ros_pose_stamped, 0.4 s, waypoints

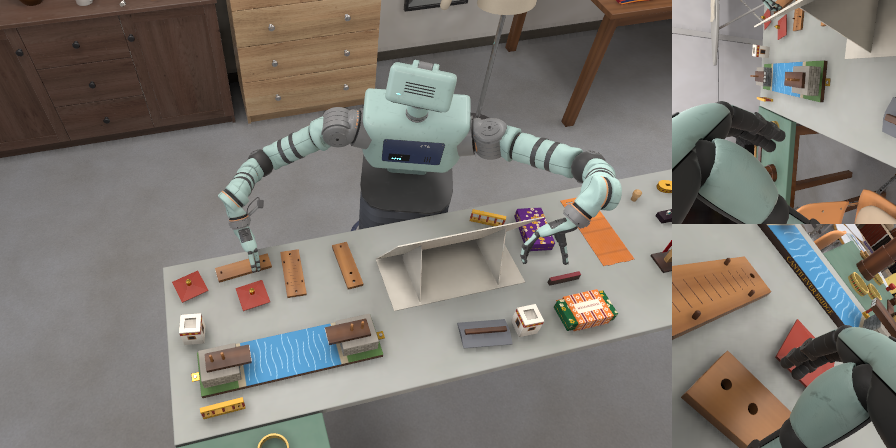R 474 -463 41, 1 0 -100, 90 44 1, 76, tips 13 -5 105, 18 84 106, 3 84 105. L 606 317 334, 53 4 -85, 1 100 6, 81, tips 12 9 104, 18 -87 104, 4 -88 105. Base. Camera 1451 -109 1445, -63 -6 -78, -10 99 0
right_pose: {position: {x: 0.4735, y: -0.4631, z: 0.0409}, orientation: {x: 0.531, y: 0.847, z: 0.004, w: 0.001}}
right_gripper: {position: 0.0760}
right_thumb: {thumb_x: 0.0126, thumb_y: -0.0049, thumb_z: 0.1045}
right_index: {index_x: 0.0178, index_y: 0.0838, index_z: 0.1056}
right_middle: {middle_x: 0.0030, middle_y: 0.0836, middle_z: 0.1050}
left_pose: {position: {x: 0.6061, y: 0.3166, z: 0.3344}, orientation: {x: 0.015, y: 0.961, z: 0.026, w: 0.275}}
left_gripper: {position: 0.0806}
left_thumb: {thumb_x: 0.0123, thumb_y: 0.0088, thumb_z: 0.1036}
left_index: {index_x: 0.0180, index_y: -0.0873, index_z: 0.1045}
left_middle: {middle_x: 0.0038, middle_y: -0.0878, middle_z: 0.1053}
base: {forward: 0.0000, left: 0.0000, turn_left: 0.000}

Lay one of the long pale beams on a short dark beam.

right_pose: {position: {x: 0.4737, y: -0.4612, z: 0.0345}, orientation: {x: 0.530, y: 0.848, z: -0.001, w: 0.001}}
right_gripper: {position: 0.0762}
right_thumb: {thumb_x: 0.0127, thumb_y: -0.0052, thumb_z: 0.1045}
right_index: {index_x: 0.0177, index_y: 0.0840, index_z: 0.1054}
right_middle: {middle_x: 0.0030, middle_y: 0.0826, middle_z: 0.1050}
left_pose: {position: {x: 0.6061, y: 0.3167, z: 0.3344}, orientation: {x: 0.015, y: 0.961, z: 0.025, w: 0.275}}
left_thumb: {thumb_x: 0.0124, thumb_y: 0.0089, thumb_z: 0.1036}
left_index: {index_x: 0.0181, index_y: -0.0881, index_z: 0.1046}
left_middle: {middle_x: 0.0038, middle_y: -0.0880, middle_z: 0.1053}
base: {forward: 0.0000, left: -0.0001, turn_left: 0.000}
